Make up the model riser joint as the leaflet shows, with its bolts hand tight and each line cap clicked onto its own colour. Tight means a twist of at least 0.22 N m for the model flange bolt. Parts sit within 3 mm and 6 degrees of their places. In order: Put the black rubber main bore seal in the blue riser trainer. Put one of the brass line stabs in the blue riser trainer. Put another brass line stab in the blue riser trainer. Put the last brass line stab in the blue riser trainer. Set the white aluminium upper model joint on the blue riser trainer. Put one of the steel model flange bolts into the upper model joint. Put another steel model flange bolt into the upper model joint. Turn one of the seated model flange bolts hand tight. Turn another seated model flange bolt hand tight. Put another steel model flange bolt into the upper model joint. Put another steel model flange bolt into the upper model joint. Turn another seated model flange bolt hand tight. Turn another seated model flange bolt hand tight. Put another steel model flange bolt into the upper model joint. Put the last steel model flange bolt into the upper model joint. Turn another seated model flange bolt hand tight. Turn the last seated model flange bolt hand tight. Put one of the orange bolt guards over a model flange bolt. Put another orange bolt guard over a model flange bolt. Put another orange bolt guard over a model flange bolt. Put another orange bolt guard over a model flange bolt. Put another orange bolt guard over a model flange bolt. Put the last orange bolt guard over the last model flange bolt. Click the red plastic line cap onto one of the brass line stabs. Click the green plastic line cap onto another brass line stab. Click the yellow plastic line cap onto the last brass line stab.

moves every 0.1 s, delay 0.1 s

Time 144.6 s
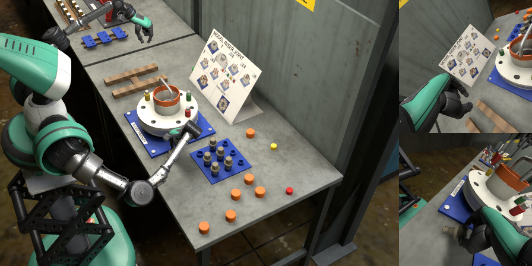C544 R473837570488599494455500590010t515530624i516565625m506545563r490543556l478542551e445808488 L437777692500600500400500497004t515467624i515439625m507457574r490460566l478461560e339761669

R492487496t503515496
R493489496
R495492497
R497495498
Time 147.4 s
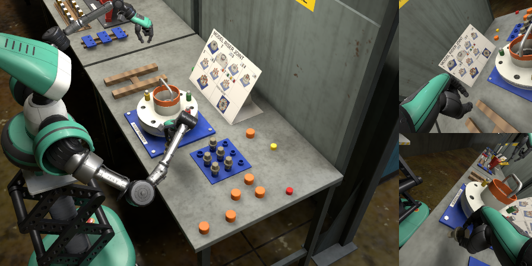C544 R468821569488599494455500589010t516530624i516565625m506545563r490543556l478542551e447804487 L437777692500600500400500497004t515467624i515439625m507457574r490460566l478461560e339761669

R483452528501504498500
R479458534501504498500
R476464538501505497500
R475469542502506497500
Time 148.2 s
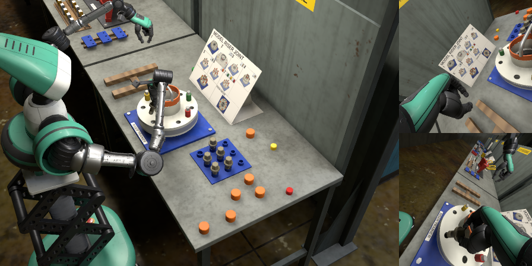C544 R451790599497600498468501595010t516530624i516565625m506545563r490543556l478542551e453792513 L437777692500600500400500497004t515467624i515439625m507457574r490460566l478461560e339761669

R476490551503509494500e497474530
R478494552503510493500e495475531
R481499553503512492500e489480536
R487505555502514490500
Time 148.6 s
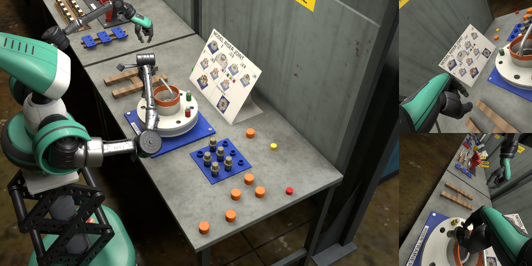C544 R441786621505600500480501598010t516530624i516565625m506545563r490543556l478542551e451782528 L437777692501600500400501497004t515467624i515439625m507457574r490460566l478461560e339761669

R495508554502516489500e483478536
R510517545501518487500e488472525
R524524534501519486500e492470516
R528527519501515489500e497477505
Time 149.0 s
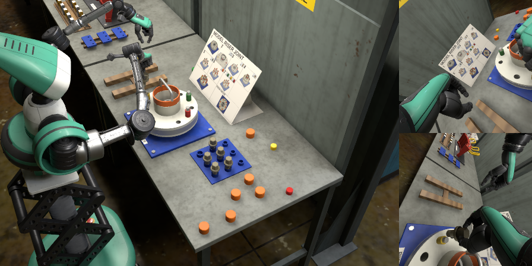C544 R440791643520598498503501600010t516530624i516565625m506545563r490543556l478542551e445773543 L437777692500600500400500497004t515467624i515439625m507457574r490460566l478461560e339761669

R523527506501509493500e501488500
R514520500e503494496 L500499499
R507513499501502498500e503496496
R502505499
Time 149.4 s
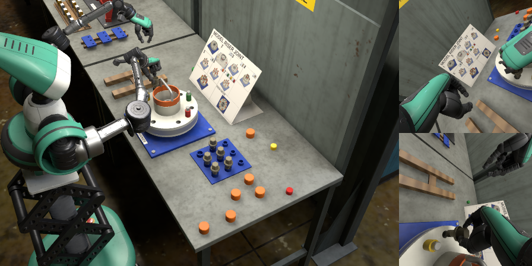C544 R449801648529595494518500598010t516530624i516565625m506545563r490543556l478542551e444766544 L437777692500600500400500497004t515467624i515439625m507457574r490460566l478461560e339761669

R500502499500500500500
hold
hold
hold
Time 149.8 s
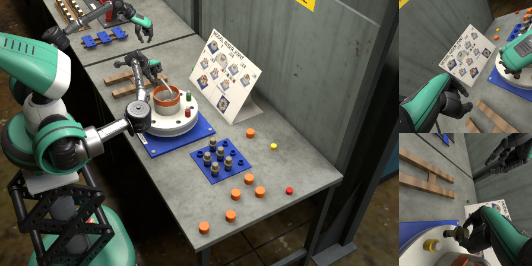C544 R450803648530595495519500598010t516530624i516565625m506545563r490543556l478542551e444765544 L437777692501600500400501497004t515467624i515439625m507457574r490460566l478461560e339761669

R499500499
R499502499e501497499
R499504499e501494498
R500504499e501494498
R500504498e501496499
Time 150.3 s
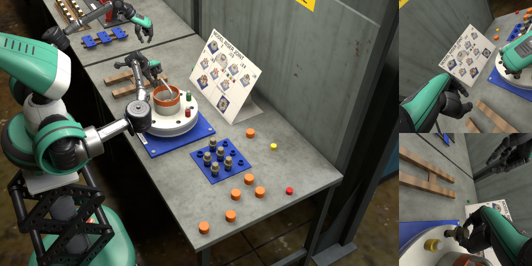C544 R450804648530595495519500598010t516530624i516565625m506545563r490543556l478542551e445765543 L437777692500600500400500497004t515467624i515439625m507457574r490460566l478461560e339761669

R499505499
R499504500
R500505499
R500505499
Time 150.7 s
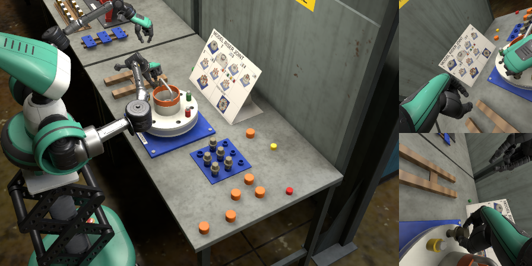C544 R450807648530595495519499598010t516530624i516565625m506545563r490543556l478542551e445764543 L437777692500600500400500497004t515467624i515439625m507457574r490460566l478461560e339761669

R499507499t502515496i502483495
R500498499
hold
R501499500
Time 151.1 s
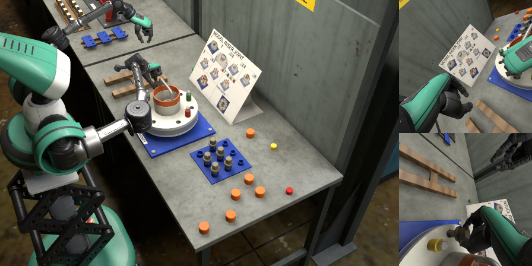C544 R449807647530595495519499598010t515530624i515565625m506545563r490543556l478542551e445764543 L437777692501600500400501497004t515467624i515439625m507457574r490460566l478461560e339761669

hold
hold
hold
R500498499
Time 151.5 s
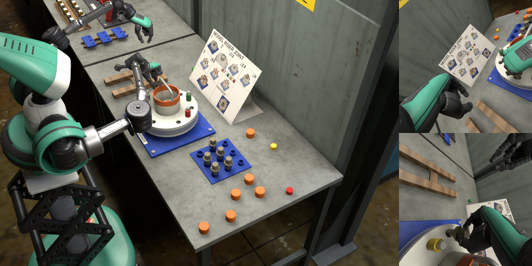C544 R450807647530595495519500598010t516529624i515565625m506545563r490543556l478542551e445764543 L437777692501600500400501497004t515467624i515439625m507457574r490460566l478461560e339761669

R500496499
R502496500
R503496500
R503498500
